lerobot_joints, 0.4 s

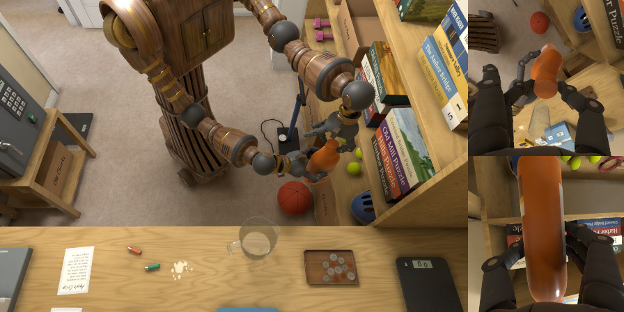R joints 28 -8 75 48 -65 -151, 722 5 115, 50 76 -41, -84 55 1, 54, tips 0 -36 145, 23 34 147, 0 36 146, -23 35 146. L joints 77 -20 29 -4 -107 -159, 727 12 254, 0 0 -100, 100 6 0, 32, tips 0 26 144, 23 -84 143, 0 -24 146, -23 -84 143. Torso joints 811. Camera 863 -538 1056, -36 33 -87, 70 71 -2
{"right_j1.pos": 28.2, "right_j2.pos": -7.7, "right_j3.pos": 74.8, "right_j4.pos": 48.1, "right_j5.pos": -65.3, "right_j6.pos": -150.8, "right_grip.pos": 43, "right_thumb_x.pos": 0.0, "right_thumb_y.pos": -36.2, "right_thumb_z.pos": 144.6, "right_index_x.pos": 23.0, "right_index_y.pos": 34.4, "right_index_z.pos": 146.7, "right_middle_x.pos": 0.0, "right_middle_y.pos": 35.5, "right_middle_z.pos": 146.5, "right_ring_x.pos": -23.0, "right_ring_y.pos": 35.3, "right_ring_z.pos": 146.5, "left_j1.pos": 77.3, "left_j2.pos": -19.6, "left_j3.pos": 28.8, "left_j4.pos": -4.4, "left_j5.pos": -106.9, "left_j6.pos": -159.0, "left_grip.pos": 26, "left_thumb_x.pos": 0.0, "left_thumb_y.pos": 25.7, "left_thumb_z.pos": 144.4, "left_index_x.pos": 23.0, "left_index_y.pos": -84.4, "left_index_z.pos": 142.9, "left_middle_x.pos": 0.0, "left_middle_y.pos": -24.3, "left_middle_z.pos": 145.9, "left_ring_x.pos": -23.0, "left_ring_y.pos": -84.4, "left_ring_z.pos": 142.9, "t1.pos": 810.8}

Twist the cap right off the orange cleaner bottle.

{"right_j1.pos": 28.0, "right_j2.pos": -7.7, "right_j3.pos": 75.5, "right_j4.pos": 47.9, "right_j5.pos": -65.5, "right_j6.pos": -150.4, "right_grip.pos": 31, "right_thumb_x.pos": 0.0, "right_thumb_y.pos": -12.6, "right_thumb_z.pos": 138.7, "right_index_x.pos": 23.0, "right_index_y.pos": 22.2, "right_index_z.pos": 144.7, "right_middle_x.pos": 0.0, "right_middle_y.pos": 22.3, "right_middle_z.pos": 144.4, "right_ring_x.pos": -23.0, "right_ring_y.pos": 22.0, "right_ring_z.pos": 144.4, "left_j1.pos": 77.2, "left_j2.pos": -19.5, "left_j3.pos": 29.3, "left_j4.pos": -4.3, "left_j5.pos": -107.3, "left_j6.pos": -110.8, "left_grip.pos": 14, "left_thumb_x.pos": 0.0, "left_thumb_y.pos": 3.2, "left_thumb_z.pos": 136.5, "left_index_x.pos": 23.0, "left_index_y.pos": -88.9, "left_index_z.pos": 139.7, "left_middle_x.pos": 0.0, "left_middle_y.pos": 8.0, "left_middle_z.pos": 132.0, "left_ring_x.pos": -23.0, "left_ring_y.pos": -88.9, "left_ring_z.pos": 139.7, "t1.pos": 811.2}
